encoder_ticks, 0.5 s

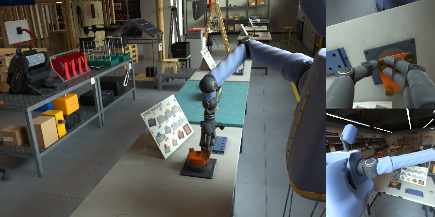R joints 105 59 -120 131 -72 -6 85, 540 -332 103, 0 0 -100, 28 96 0, 14, tips 0 -18 176, 15 19 178, -15 17 177. Torso joints 772. Base. Camera 283 1133 871, 31 -89 -33, -95 -31 -5
3239,2722,679,3543,1232,1977,3019,14,0,-18,176,15,19,178,-15,17,177,772,0,0,2048

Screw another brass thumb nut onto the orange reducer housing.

3222,2726,697,3543,1224,1975,3640,0,0,-11,173,15,11,175,-15,11,175,773,0,0,2048
